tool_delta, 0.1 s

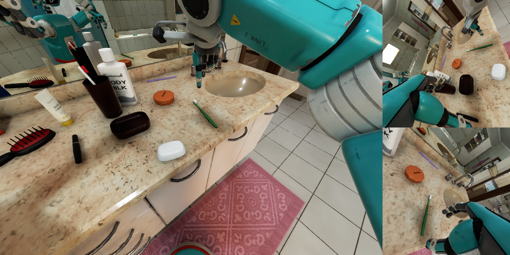R 21 127 290, 0 100 0, 13 0 99, 44, tips 10 4 82, 16 57 83, 4 59 83, -6 26 44, -14 26 40. L -189 23 148, 0 100 0, -12 0 -99, 63, tips 10 8 81, 14 -69 82, 3 -70 83, -8 -70 80, -19 -69 68. Camera 1146, 0 70 71, 100 0 0

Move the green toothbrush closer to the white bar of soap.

R485515527500501516482t500511499i499493500m500491500r500500500l500500500 L501500500500500500500
